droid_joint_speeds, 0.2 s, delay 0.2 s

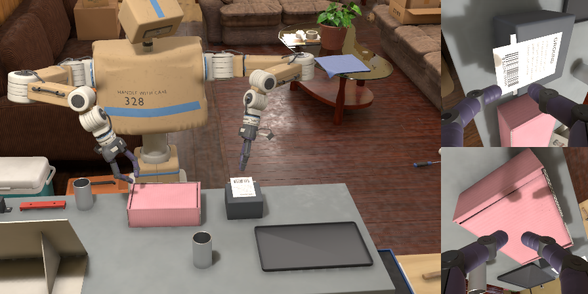R joints 109 29 -101 108 -55 10 34, 414 -80 145, 13 44 -89, -78 60 18, 13, tips 0 -15 146, 0 15 147. L joints 109 75 -102 141 -63 -13 -33, 369 297 122, 47 -27 -84, 86 -5 50, 27, tips 0 22 146, 0 -21 146. Torso joints 482. Base. Camera 1888 3 1142, -85 12 -52, 14 99 0

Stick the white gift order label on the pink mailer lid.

[0.00, 0.00, 0.00, -0.01, 0.00, 0.00, 0.00, 0.89, 0.000, 0.000, 0.000, 0.000, 0.000, 0.000, -0.21, -0.09, -0.07, -0.15, 0.12, -0.08, -0.12, 0.78, 0.000, 0.000, 0.000, 0.000, 0.000, 0.000, 0.000, 0.000, 0.000, 0.00]
